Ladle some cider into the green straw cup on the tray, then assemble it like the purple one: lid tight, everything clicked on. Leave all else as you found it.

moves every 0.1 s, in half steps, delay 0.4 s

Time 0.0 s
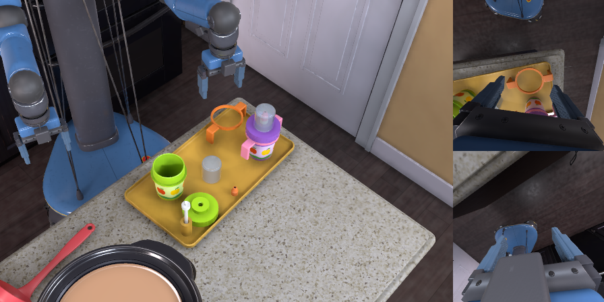C550 R399772475500600500411500455094e367725547 L509753518500600500589500545094e472719585

hold
B502498502
B506493508
B512487516
R499502496 B518481523
B523476529
B527472534
B530469538
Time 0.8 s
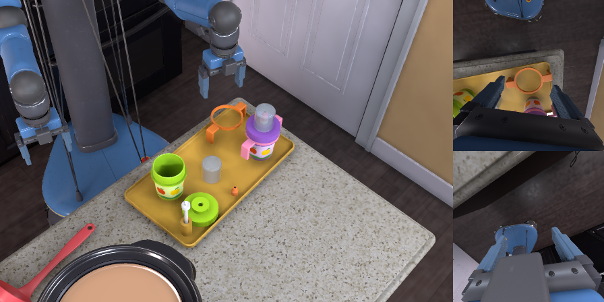C550 R401772472500600500412500452094e367725543 L510753518500600500588500548094e471719583

B532467541
B533466542
B532467542
B531469540
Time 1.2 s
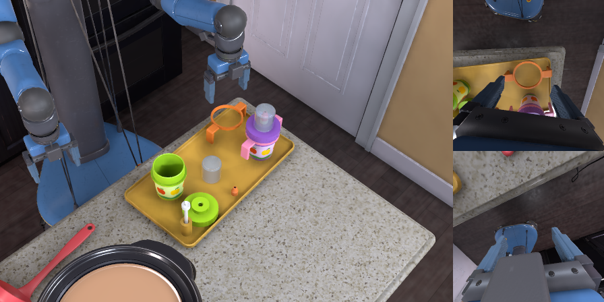C550 R410772456500600500417500444094e370725524 L513753514500600500583500556094e469719575

B528471536
B524475531
B519480526
B514485519
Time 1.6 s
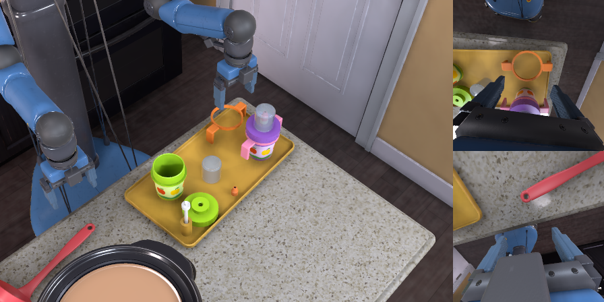C550 R422772441500600500424500435094e374725507 L519753510500600500576500565094e467719567

B509490511
hold
hold
L501498506 B500500500
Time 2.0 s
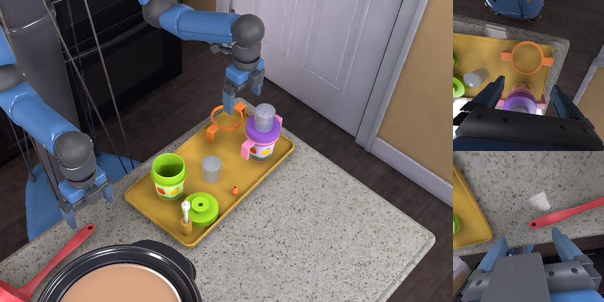C550 R434773430500600500431500428094e380725488 L523753507500600500569500572094e467719559

R498498502500508500500 L508498514496496497500
R495502495500518500500 L517500519495492493500
R492506488500534500500 L530502536492488486500
R488506486500546500460 L545500555489484482500
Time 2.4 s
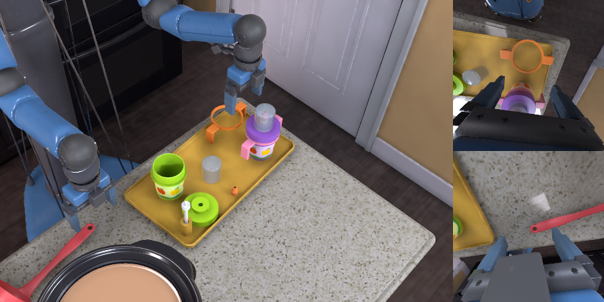C550 R435772429500600500432500427094e381725487 L524753508500600500568500573094e467719558

R486504487500552500460 L549498564486480479500
R484506489500556500460 L547498564486480479500
R486506489500556500460 L536498547490486486500
R486506487500556500473 L523498529494492491500
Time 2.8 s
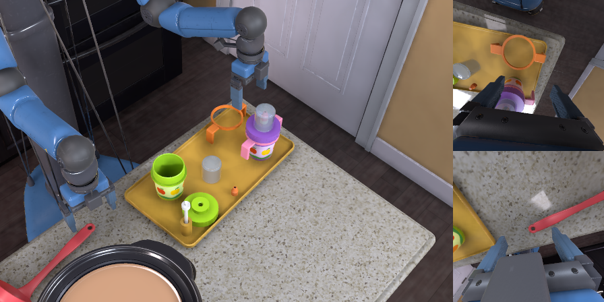C550 R434773427500600500416500446094e380725486 L531753516509599494561499579094e464722564

R485506483498556500500 L512500512
R485508483498556500500
R486508485500556500500
R486506487500556500500
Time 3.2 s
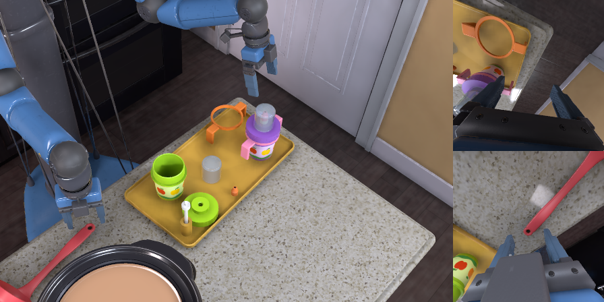C550 R431774425500600500402500481055e380725485 L538753526521597488553499585094e461724570

R486504487500554500500
R486504487500550500500
R490504490500538500500
R495502495500524500500
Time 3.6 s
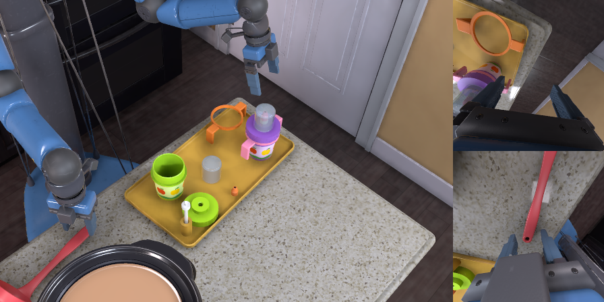C550 R427776421500600500403500524050e379725485 L539753526522597487552499585094e461724571

R498500498
hold
R500500500500500500500
hold
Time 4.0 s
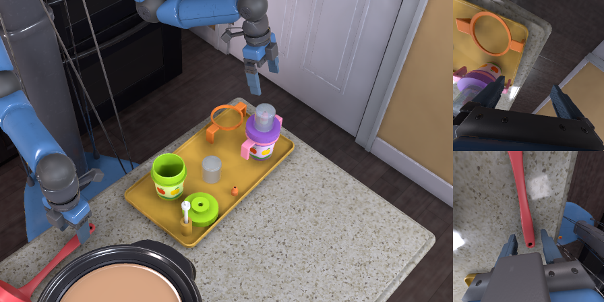C550 R425777419500600500416500555050e378725484 L539753527522597487552499585094e461724571

R500500500
R502508500
R502520502
R502528502
R502530502
R502524500
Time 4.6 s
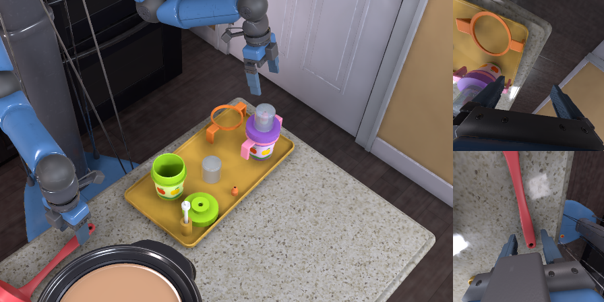C550 R425778419500600500418500557050e379725484 L539753527522597487552499585094e461724571

R500516500
R500508500
hold
hold
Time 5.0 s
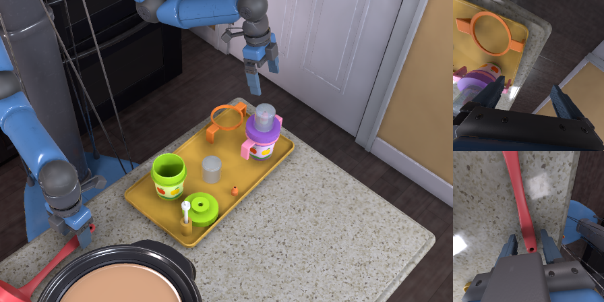C550 R425783419500600500418500557050e378725484 L539753527522597487552499585094e461724571

R500498500500500500465
hold
hold
hold
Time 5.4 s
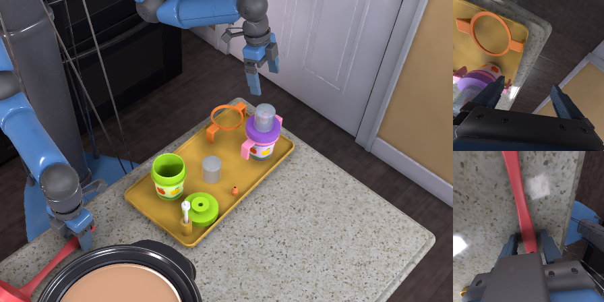C550 R425785419500600500418500557050e379725484 L539753527522597487552499585094e461724571

hold
hold
hold
hold
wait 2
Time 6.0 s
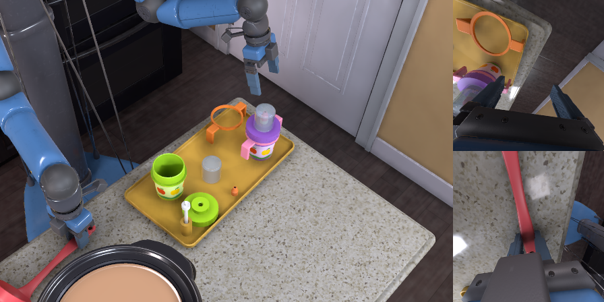C550 R425785419500600500418500557026e379725484 L539753527522597487552499585094e461724571

R500494502
R500484500
R505464495498502498500
R512446490499506496500
R521428484497512493500
R533414476498516489500
R538408472499516486500
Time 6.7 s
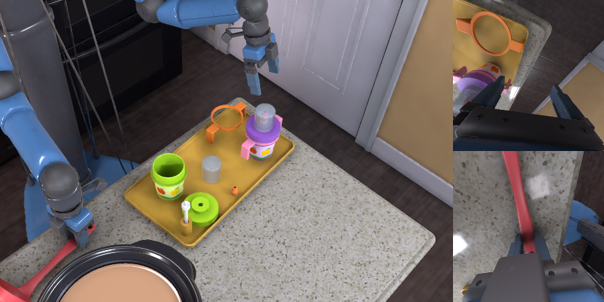C550 R426783419500600500418500557026e379725484 L539753527522597487552499585094e461724571

R540406471497516485500
R540404469497516483500
R542404469497516481500
R542406469498516479500
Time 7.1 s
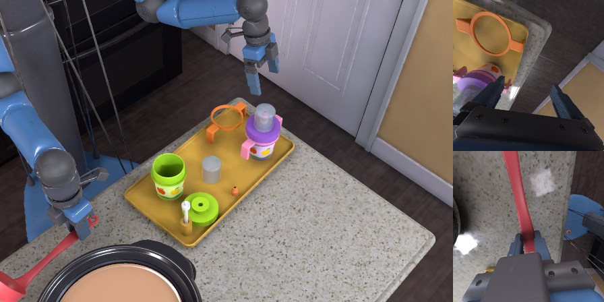C550 R430769415506600499423506564026e381723480 L539753527522597487552499585094e461724571

R544406470498516477500
R549406468498516475500
R551408467498514475500
R554412463501512474500
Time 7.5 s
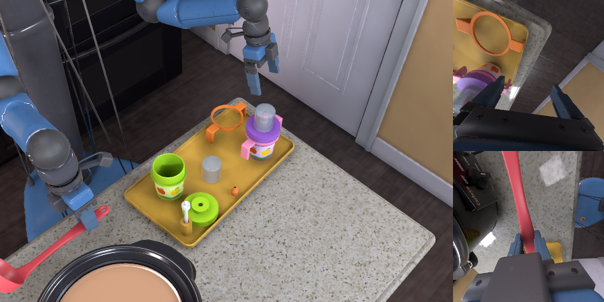C550 R440747408519598495433517573026e386719472 L539753527522597487552499585094e461724571

R558414460502512470500
R563416459504512466500
R567422458507510465500
R572428454507508463500
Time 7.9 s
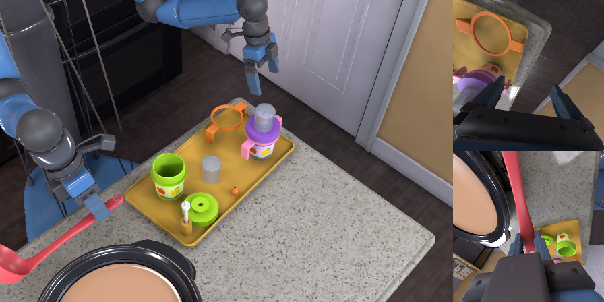C550 R450727401536593491447528580026e391713463 L539753527522597487552499585094e461724571

R574432451510508459500
R579438448512508457500
R581448446514506458500
R572468452513504462500
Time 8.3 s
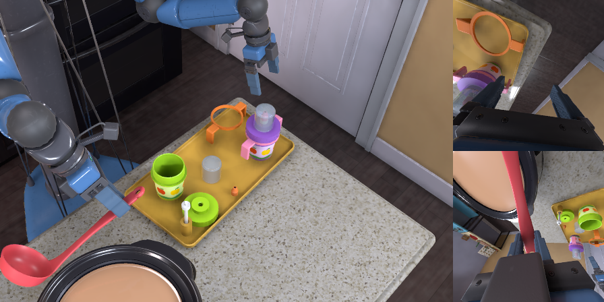C550 R466706391560580491464537586026e396703452 L539753527522597487552499585094e461724571

R558490460512504470500
R537522474508502481500
R516546489504500491500
R504552499
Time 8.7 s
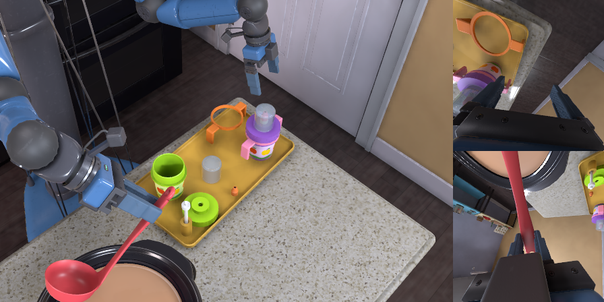C550 R482695380579561494478537590026e399695445 L539753527522597487552499585094e461724571

R500544502
R500536502
R500532502
R500528500
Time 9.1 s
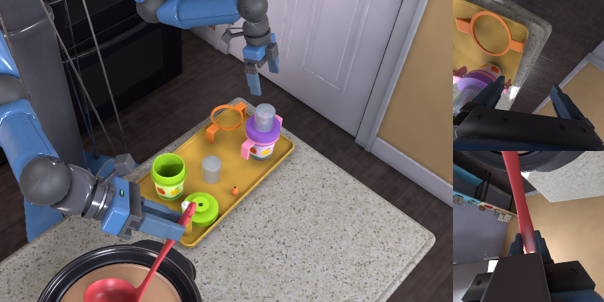C550 R491699374588547497485534593026e400692443 L539753526522597487552499585094e461724571

R500524500
hold
R498500500
R498490500
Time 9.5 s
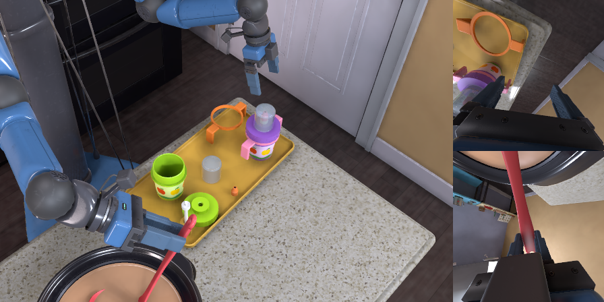C550 R491707374588547497485534593026e399694444 L539753527522597487552499585094e461724571

R500484500
R500482502
R500482502
R500484500
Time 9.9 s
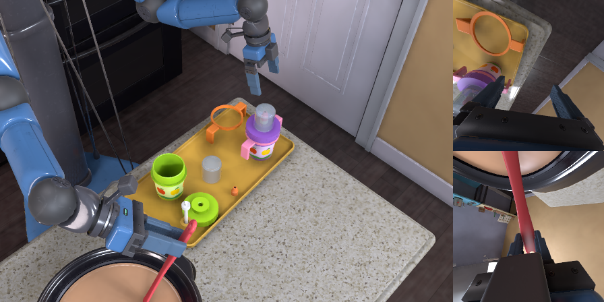C550 R491709374588547497485534593026e399694444 L539753527522597487552499585094e461724571

R500482500
R498482498
R497480495504500499500
R494476487511500496500
